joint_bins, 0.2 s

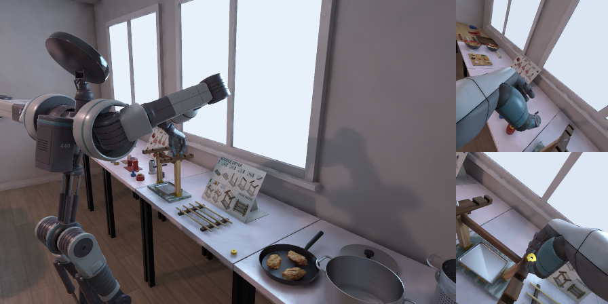R joints 124 26 -119 118 -119 72 -70, 627 5 1108, 0 2 -100, 98 -18 -1, 17, tips 21 38 153, 34 75 155, 9 75 154. L joints 72 97 -65 129 40 -36 126, 615 431 1230, 58 -57 -58, -70 -71 0, 47, tips 21 -24 153, 30 -91 155, 6 -91 154. Torso joints 547. Base. Camera -675 -1155 1577, 83 50 -26, 53 -85 3

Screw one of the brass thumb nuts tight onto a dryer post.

123 109 135 109 164 173 194 5 128 128 128 128 128 128 128 127 127 128 128 128 128 128 128 128 99 128 128 128 128 128 128 128 128 128 128 128 128 128
